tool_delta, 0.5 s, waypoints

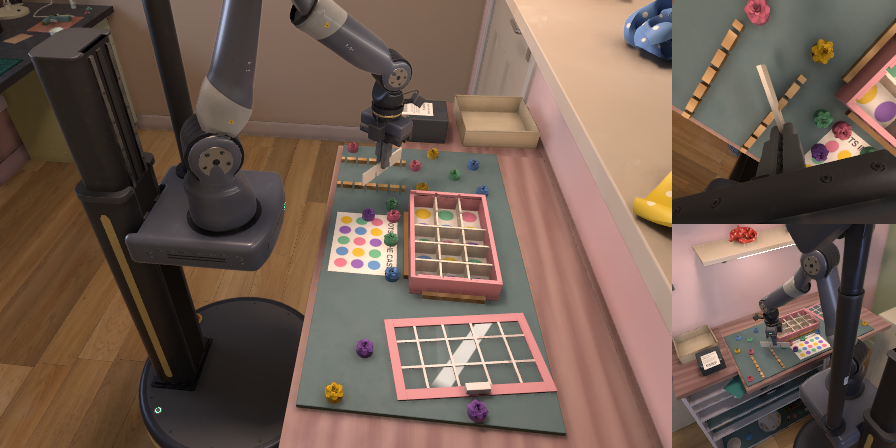R 112 635 946, -1 100 0, 75 1 -66, 3. Base. Camera 734, 0 66 75, 100 0 0

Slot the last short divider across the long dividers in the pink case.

R501627501500501575501 B500500500
